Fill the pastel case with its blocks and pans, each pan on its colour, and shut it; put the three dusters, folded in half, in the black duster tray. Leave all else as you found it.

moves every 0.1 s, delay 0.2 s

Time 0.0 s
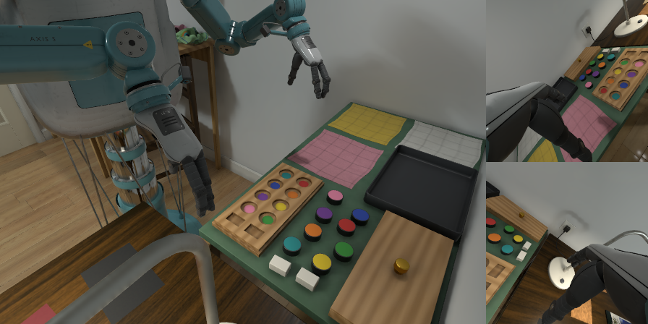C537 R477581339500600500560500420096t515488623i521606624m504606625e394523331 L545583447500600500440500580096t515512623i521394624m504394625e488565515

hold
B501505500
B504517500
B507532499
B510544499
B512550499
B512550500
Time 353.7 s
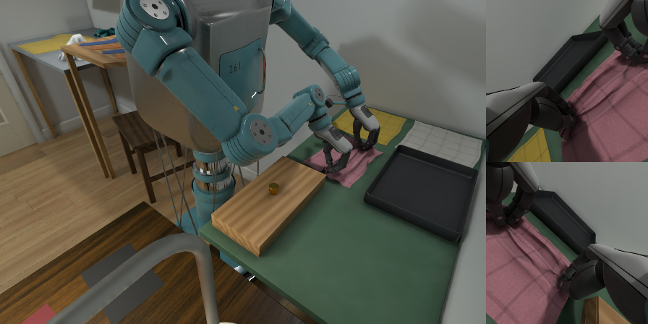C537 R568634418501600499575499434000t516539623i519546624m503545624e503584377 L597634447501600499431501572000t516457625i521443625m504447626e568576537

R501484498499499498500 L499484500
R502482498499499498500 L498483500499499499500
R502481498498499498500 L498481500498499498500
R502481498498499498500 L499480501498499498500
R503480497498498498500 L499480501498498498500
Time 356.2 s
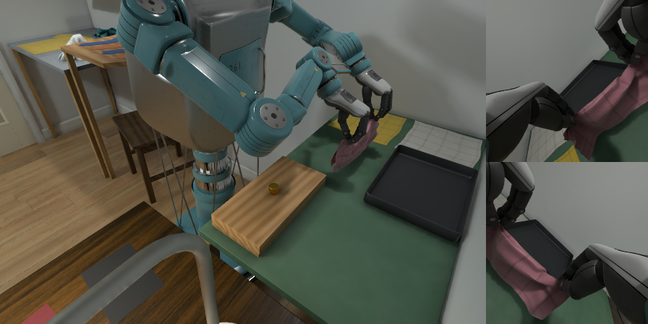C537 R574605412513598488576482438000t515539623i519548624m503545624e510573372 L600605444513598489429517568000t516457625i521443625m504447626e571569540

hold
hold
R501499499 L501500499
R502498498 L502499498499500499500
R504497496499500499500 L505497495
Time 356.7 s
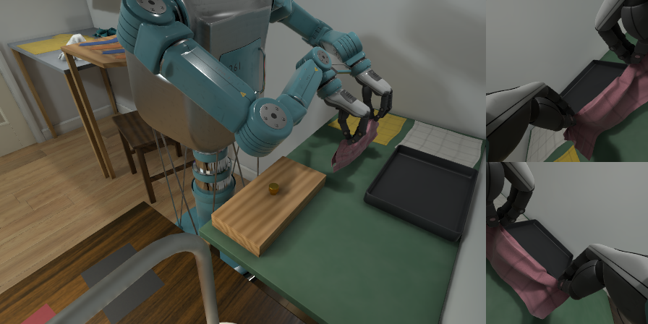C537 R574605412513598488576483438000t515539623i519548624m503545624e510573372 L600605444513598489429517568000t516457625i521443625m504447626e571569540

R507496494499499498500 L507495493499500498500
R509494491498499497500 L509494491498500497500
R511492489498500497500e503491493 L512493489498500497500
R514491487497500497500 L514491487497500497500
R517490484497499496500 L516490485497500496500
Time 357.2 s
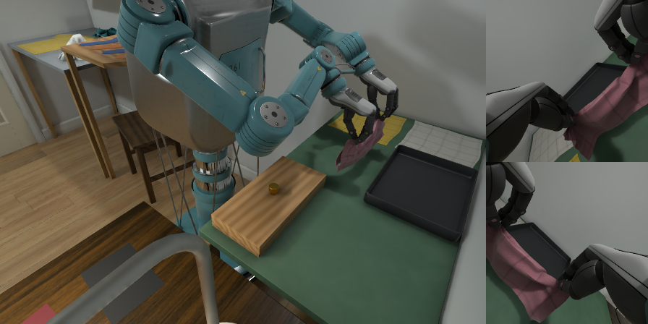C537 R578602408517598486576478439000t515539623i519548624m503545624e511570370 L604602440517598486430522568000t516457625i521443625m504447626e572570536

R518489482496499496500 L519489482496500495500
R520490481496499495500 L521490480496500495500e508502483
R523494480496499495500 L523494480496500495500
R524498479497500495500 L524498480496499495500
R524501480497500495500e502494497 L524501480496500495500
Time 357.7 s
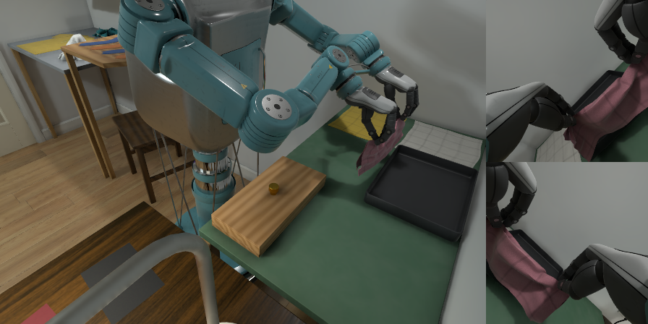C537 R588597398524595480575468442000t515539623i519548625m503545624e511566366 L615597430524595479432532566000t516457625i521443625m504447626e576572528

R525503480496500495500e502494498 L524503480496500495500
R525503480496500495500e502495500 L525503480496500496500
R525504480497500495500e502497501 L525504480497500496500
R525504480497500496500 L525504480497500495500
R525505480497500496500 L525505480496500495500
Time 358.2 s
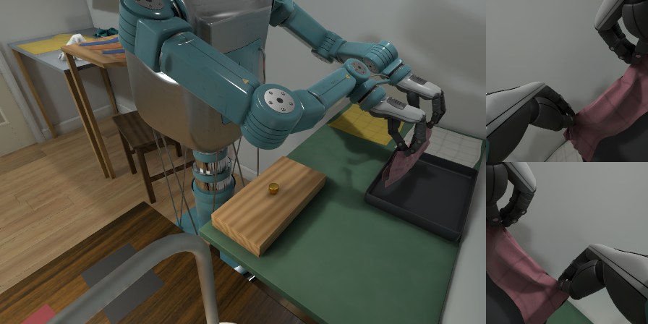C537 R602599387532591473572459444000t515539623i519548624m503545624e513563366 L628599419532591474435541564000t516457625i521443625m504447626e577575517

R524506480497499496500 L524506480496500496500
R523508481498499496500 L523508481497500497500
R521509482498500497500 L521510482498500497500
R519510485498500497500 L520510484498500497500
R517509487 L517509486
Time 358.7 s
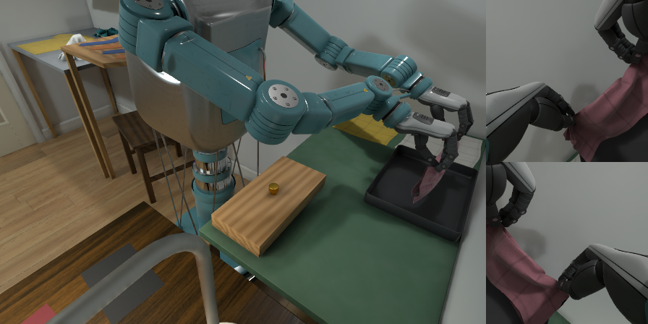C537 R615602376537588469569452446000t515539623i519548624m503545624e515563369 L641602408537587469438549561000t516457625i521443625m504447626e578577505

R514508489499500498500 L514507488499500499500
R512506491 L511506491499500499500
R509505494 L509504494
R506503495 L506503496499500499500
R503502497 L503502497
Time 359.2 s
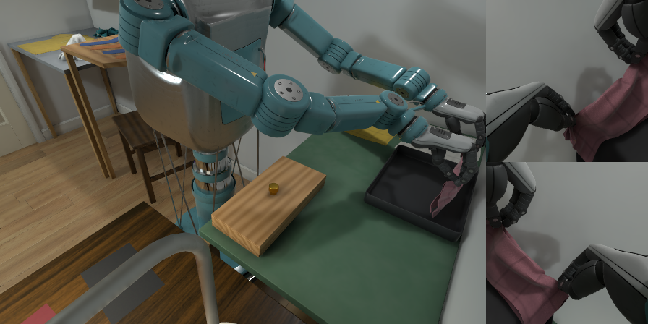C537 R622606370539586468568449447000t515539623i519548624m503545624e518563376 L648606402539586467439551561000t516457625i521443625m504447626e579576496

R501502499 L501502498
R500504500 L501503499
R500508500 L500507500
R500511500 L500511501
R499513502499500499500 L499513502
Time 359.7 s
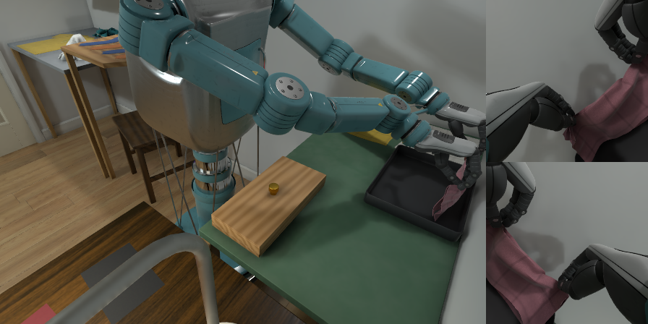C537 R623608370539586468568449447000t515539623i519548624m503545624e518563377 L649608401540586467439552560000t516457625i521443625m504447626e578577494

R497514503e500503505 L497514503
R494514504 L494514504500499499500
R493512505 L493513505
R492513507 L492513506499500499500
R492513507 L492512507
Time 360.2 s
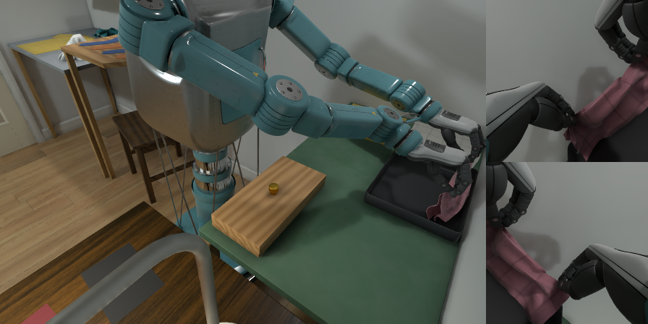C537 R621615371540585467568448448000t515539623i519548624m503545624e517566379 L647615403540585467439552560000t516457625i521443625m504447626e575581495

R491512507499500499500 L491512508
R490510507 L491510507500500499500
R490510508499500499500 L490510508499500499500
R490509509 L489509509499500499500
R489509509499500499500 L489509510499500499500e492508512
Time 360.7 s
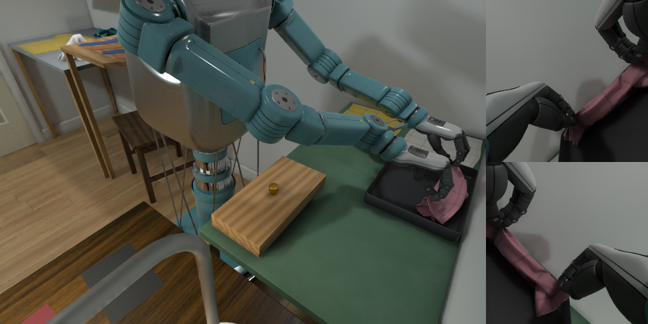C537 R616621375541584466567446448000t515539623i519548624m503545624e515570379 L643621407541584466440554559000t516457625i521443625m504447626e570586499

R489508509 L490509509
R489509509499500499500 L490509508499500499500
R489509509 L489509508
R490508509499500499500 L488509509499500499500
R489508509499500499500 L489508510499500498500
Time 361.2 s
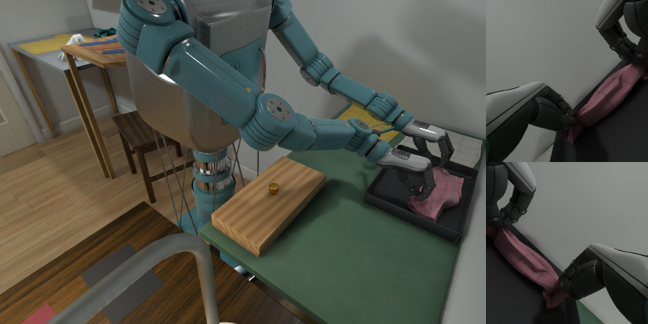C537 R610626380543583465566444449000t515539623i519548624m503545624e512574378 L637626412543583464441556558000t516457625i521443625m504447626e565591505

R489508509499500499500 L489508509
R489508509499500499500 L489508508499500499500
R490507508499500499500 L490507508499500499500
R492506507499500499500e493509502 L491506507
R494504505 L494504505
